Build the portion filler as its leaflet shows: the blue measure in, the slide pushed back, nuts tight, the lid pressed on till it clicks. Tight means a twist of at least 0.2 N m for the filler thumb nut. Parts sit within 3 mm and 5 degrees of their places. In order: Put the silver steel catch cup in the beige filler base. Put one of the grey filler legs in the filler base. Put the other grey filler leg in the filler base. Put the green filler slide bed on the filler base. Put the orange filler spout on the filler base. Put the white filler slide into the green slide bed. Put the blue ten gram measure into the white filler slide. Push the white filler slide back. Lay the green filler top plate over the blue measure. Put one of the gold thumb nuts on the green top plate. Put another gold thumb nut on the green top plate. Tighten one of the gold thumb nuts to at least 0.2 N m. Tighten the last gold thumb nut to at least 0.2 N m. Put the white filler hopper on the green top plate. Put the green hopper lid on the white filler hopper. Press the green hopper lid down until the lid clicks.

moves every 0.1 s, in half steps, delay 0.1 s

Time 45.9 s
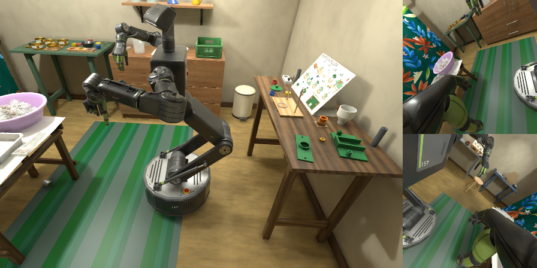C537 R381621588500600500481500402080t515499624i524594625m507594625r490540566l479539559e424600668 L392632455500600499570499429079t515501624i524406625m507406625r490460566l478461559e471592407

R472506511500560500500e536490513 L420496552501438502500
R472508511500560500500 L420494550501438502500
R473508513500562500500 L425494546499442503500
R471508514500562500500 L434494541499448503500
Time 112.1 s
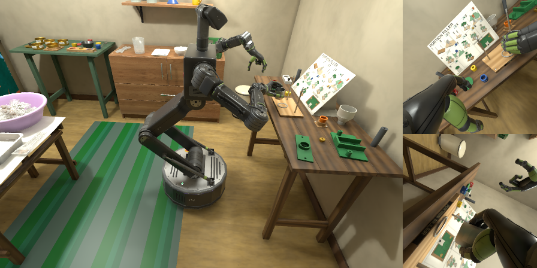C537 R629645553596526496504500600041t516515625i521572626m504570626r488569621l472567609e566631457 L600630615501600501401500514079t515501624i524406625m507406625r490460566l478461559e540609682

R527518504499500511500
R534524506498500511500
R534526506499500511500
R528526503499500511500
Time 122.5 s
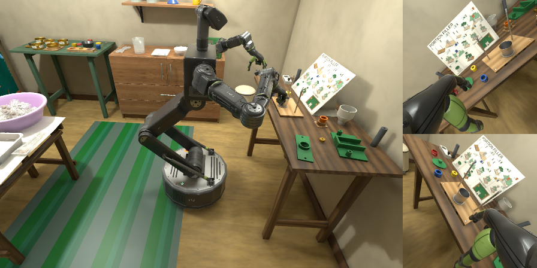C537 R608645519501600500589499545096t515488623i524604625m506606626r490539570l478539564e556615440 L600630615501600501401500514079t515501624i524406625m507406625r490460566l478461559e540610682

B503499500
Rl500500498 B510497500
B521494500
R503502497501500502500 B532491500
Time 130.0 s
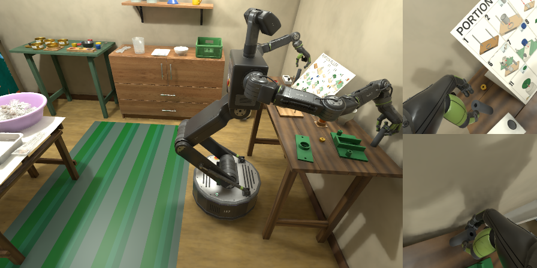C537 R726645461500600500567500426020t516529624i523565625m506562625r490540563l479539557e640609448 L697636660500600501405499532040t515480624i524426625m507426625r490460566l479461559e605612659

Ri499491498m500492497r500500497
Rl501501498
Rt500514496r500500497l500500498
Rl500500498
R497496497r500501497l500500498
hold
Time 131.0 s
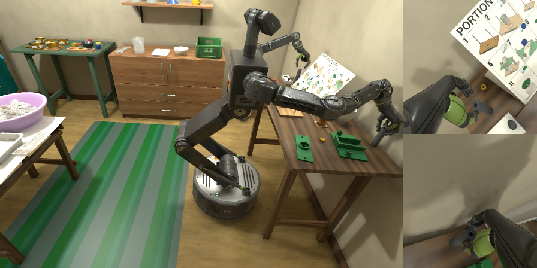C537 R726645461500600500567500426019t515529624i524564625m507562625r490541557l478541552e640609448 L697636660500600501405499532040t515480624i524426625m507426625r490460566l479461559e605612659

R496482501
R489468506500498500500r500501499l500501499e501478497
R475456519500494500500e496478489 Le503494501
R453448537500492500500
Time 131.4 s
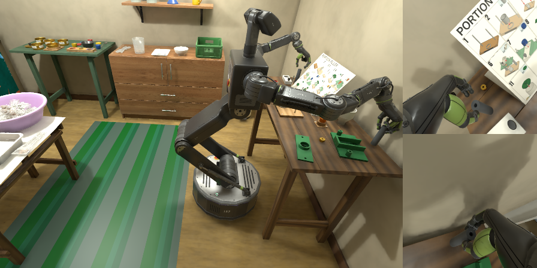C537 R725640462500600500568500426019t515529624i524564625m507562625r490542556l478542551e640606446 L697636660500600501405499532040t515480624i524426625m507426625r490460566l479461559e605611659

R436444549502490499500
R430446555502488499500
R431450557500486500500
R429450560501486502500e496478495
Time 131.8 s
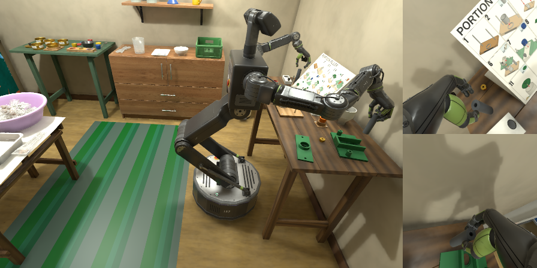C537 R712629474501600500573499432019t515529624i524564625m507562625r490542556l478542551e638604442 L697636660500600501405499532040t515480624i524426625m507426625r490460566l479461559e605611659

R427450560501486502500e496458495
R427452560501486502500e495440497
R427452560501486502500e491430499
R427454558501488502500e492428507
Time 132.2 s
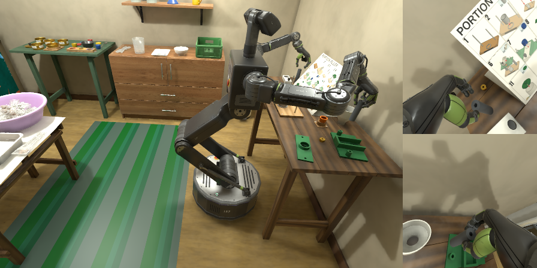C537 R697619488501600500580499440019t515529624i524564625m507562625r490542556l478542551e636592441 L697636660500600501405499532040t515480624i524426625m507426625r490460566l479461559e605611659

R427452560501488502500e490422514
R427452560500486500500e485414518 L499496498
R426454561500486500500e478412522
R427452560503486501500e474410528
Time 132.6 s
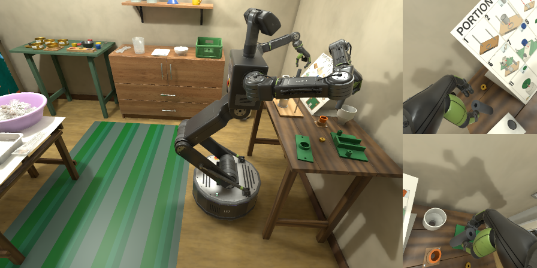C537 R682609501502600499586498448019t515529624i524564625m507562625r490542556l478542551e633574444 L697636660500600501405499532040t515480624i524426625m507426625r490460566l479461559e605611659

R427452560503486501500e467410532
R427452558500488500500e460408539
R427456558500488500500e457416542
R427456560501486502500e466436543
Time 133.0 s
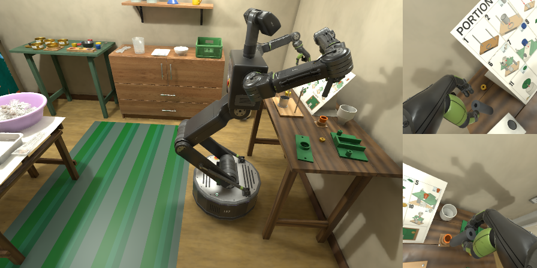C537 R667600515502600500590498457019t515529624i524564625m507562625r490542556l478542551e625555452 L697636660500600501405499532040t515480624i524426625m507426625r490460566l479461559e605611659

R426464561501486502500e481458544
R427474560502486499500e488470546
R440490548502488499500
R462510530500492500500
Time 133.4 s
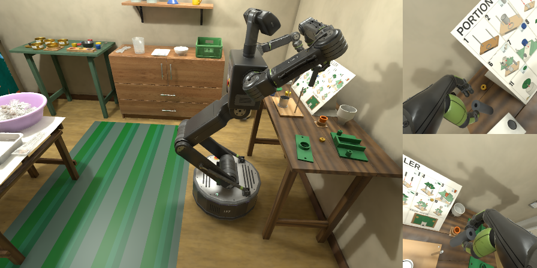C537 R650594530502600500595498467019t515529624i524564625m507562625r490542556l478542551e621548461 L697636660500600501405499532040t515480624i524426625m507426625r490460566l479461559e605611659

R481518513
hold
R497500497
hold
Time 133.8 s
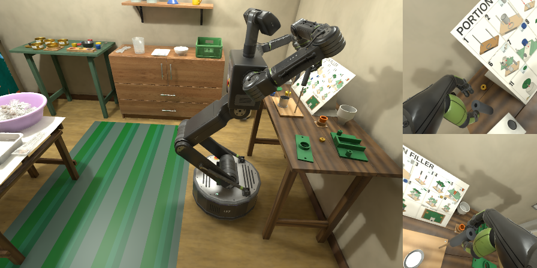C537 R648596532502600500595498469019t515529624i524564625m507562625r490542556l478542551e622548463 L698636660500600501405499532040t515480624i524426625m507426625r490460566l479461559e605611659

hold
hold
R499498498
hold
hold
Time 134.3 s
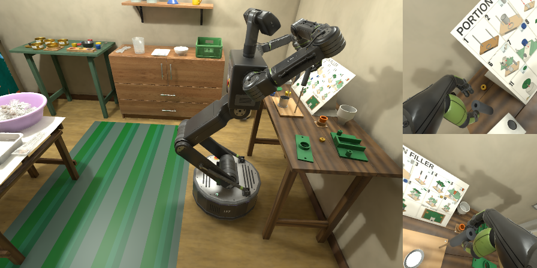C537 R648596532502600500595498469019t515529624i524564625m507562625r490542556l478542551e622548462 L697636660500600501405499532040t515480624i524426625m507426625r490460566l479461559e605611659

hold
R499506496504500499500 L499514503
R498514494506500498500 L499532504t500499500
R498512494 L499540503t500495500i500503500m500503500
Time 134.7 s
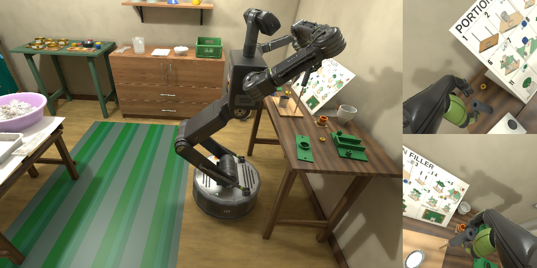C537 R648598532503600502595498469019t515529624i524564625m507562625r490542556l478542551e622549461 L698639660500600501405499532040t515480624i524426625m507426625r490460566l479461559e605612659

R499506496502500499500 L500538500i500505500m500505500
R497506499 L497524499t500496500i500505500m500505500
R497510499 L497508499t500496500i500505500m500505500
R497516497 Li500505500m500505500
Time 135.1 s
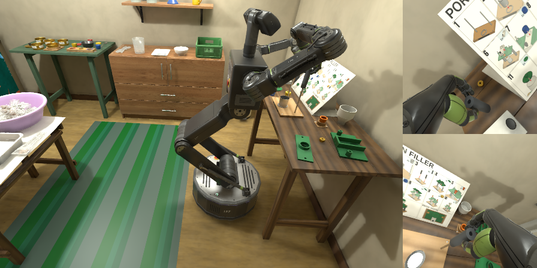C537 R648600532503600503595498469019t515529624i524564625m507562625r490542556l478542551e623550461 L698645661500600501405499532028t516475624i524431625m507432625r490460566l479461559e603614660

R499516496 Lt499497500i500505500m500505500
R499510498 Lt499496500i500505500m500505500
R497502499 Lt500501500i500505500m500505500
Lt500497499i500501499m500501499
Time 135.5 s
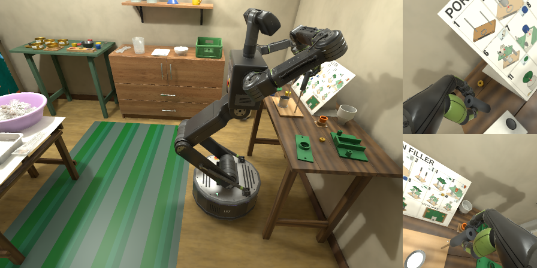C537 R649603532503600503595498469019t515529624i524564625m507562625r490542556l478542551e624551461 L698645661500600501405499532022t515474625i524437626m507437626r490460566l479461559e604614660

Lt501490497i499503498m500503498r500500499l500500499
Lt501483495i499505498m499505497r500500497l500500497
Lt501483495i499507498m499507497l501500497
Ri499492497m499493498r500501500 Lt501485496r500500497
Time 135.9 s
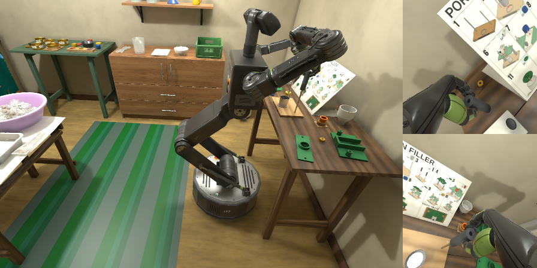C537 R649603532503600503595498469019t515529624i524564625m507562625r490542556l478542551e624550461 L698646661500600501405499532020t515471624i524436625m506436625r490460563l479461557e604614660

Lr500500497l501499498
R497500497 Ll500500498
R497516497 L497492499r500500497l500500498
R497538499 L497486497l500500498
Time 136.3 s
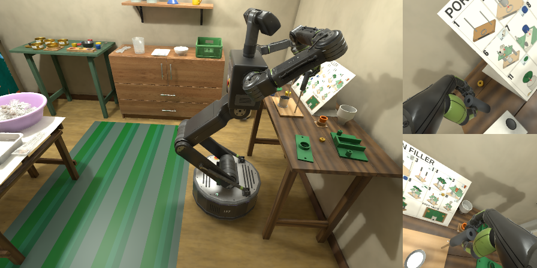C537 R648604531503600503595498469019t515528624i524564625m506562626r490543556l478542551e624551461 L698645661500600501405499532020t515471624i524437625m506437625r491460560l479460554e604614660

R497560499 L496472495500502500500r500499497l500499498
R497576497 L490456491500504500500
R497584497e525526517 L472442474500512500500
R497584497e524526521 L452432457500522500500r499499499l500499499
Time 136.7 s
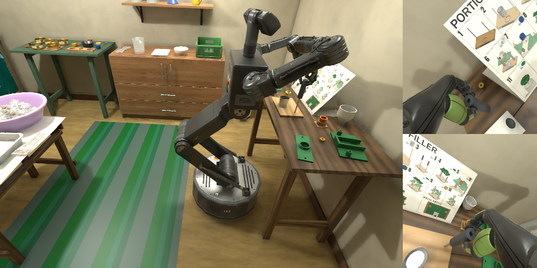C537 R649623531503600503595498469019t515529624i524564625m506561626r490543556l478542551e630556463 L694635657500600501408499538020t515471624i524437625m506437625r491459557l479459552e603611660

R495582497 L440434446500528500500
R497580499 L434442442500532500500
R497566499 L430448437500534500500r500499499l500499499
R497548497 L432452434501534502500
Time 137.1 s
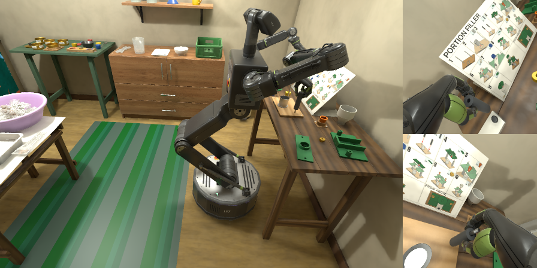C537 R649638532503600503595498469019t515529624i524564625m506561626r490543556l478542551e635564467 L682625646500600502417499556020t515471624i524437625m506437625r490458557l478458551e595607663

R497528497 L433454432501536502500
R497512499t501511497i499494498m500495498 L434454429498536501500
Rt500504499i500498499m500499499 L439452426498536501500
Rt500499500i500501500m500501500 L447452423498536501500
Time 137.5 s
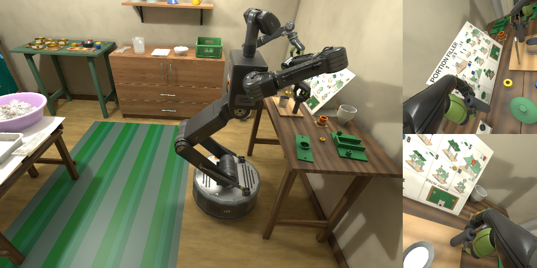C537 R648641532503600503595498469020t516528624i524564625m506562625r490543556l478542551e637566468 L668615632501600502435499576020t515471624i524437625m506437625r490458556l478458551e592605664

R499500496500500500500t500497500i500503500m500503500 L454454419498536501500
R499496496t500495500i500505500m500505500 L459454415498536501500
R499478498t500492500i500508500m500511500r500498503l500498504 L464454411498536501500
R499458498t500495500i500505500m500508500r500498506l500499503 L469454409498536501500e566496476
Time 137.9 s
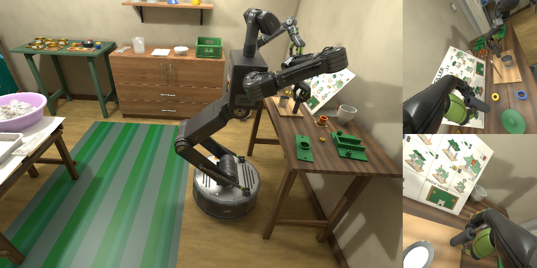C537 R648640532503600503595498469031t515523624i524570625m506568625r490542557l478541551e636565468 L658606614501600501457500590020t515471624i524437625m506437625r490458556l478458551e601606662

R499448490500504500500t500498500r500498506l501498505 L477454406500536500500e574492469
R501450478500510500500t500495500i500505500m500505500r500500502l501499503 L481456405500534500500e580488461
R506468449500522500500t500484500i500517500m500517500r500500502 L483460405498534501500e580486454
R509488421500536500500t500479500i500521500m500521500r500500502l500500502 L485462404498534501500
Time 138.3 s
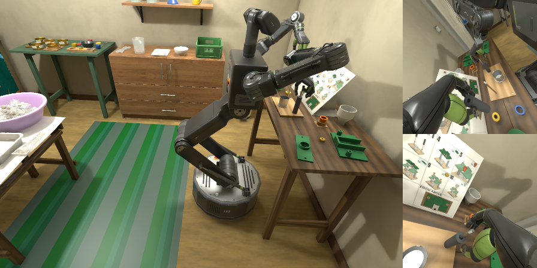C537 R649631526504600502592498461049t515515624i524579625m506579626r490541562l478539556e632560462 L654597594501600500482500598020t515471624i524437625m506437625r490458556l478458551e617603653

R512510399500548500500e484502446 L488472407498534501500e556472458
R515520387500554500500r500500502l500500502e483508442 L488486415500530500500e542476463
R521524385500558500500t500497500r500500502 L489506442500520500500e528500476
R528528389498558501500l501500502 L492522469498512501500e508512493
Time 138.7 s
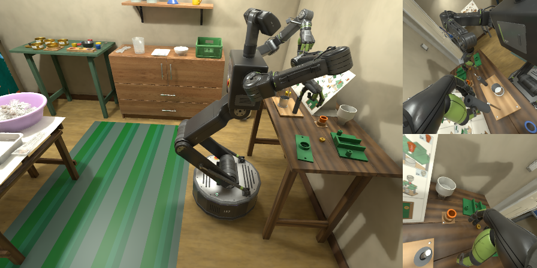C537 R653634503504600502570498428081t515499624i524594625m506595625r490541565l478539558e629562449 L651594577501600500504500600020t515471624i524437625m506437625r490458556l478458551e628599644

R541532396498560501500 L496518489e499514503
R553530400498560501500
R567530406499560503500 Lt500487497i498508498r500499500
R578532412499558503500
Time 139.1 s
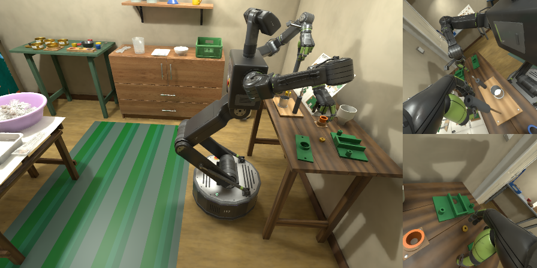C537 R664641481503600500531499405081t515498624i524594625m506595625r490541566l479539560e627570439 L651597575501600499506501600020t515471624i524437625m506437625r490458556l478458551e628601644

R585530421499556503500
R588530428501556502500
R583530438500550500500
R573530446500542500500e529534530
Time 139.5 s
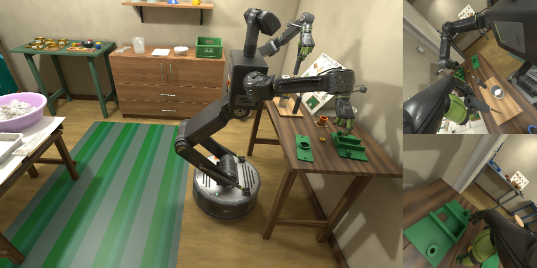C537 R682649464500600500490500400081t515498624i524594625m506595625r490541566l479539560e632578440 L651597575501600499506501600020t514472624i523437625m506437625r490457556l478458551e628601644

R552530461500530500500
R531524479499518498500
R512514492
hold
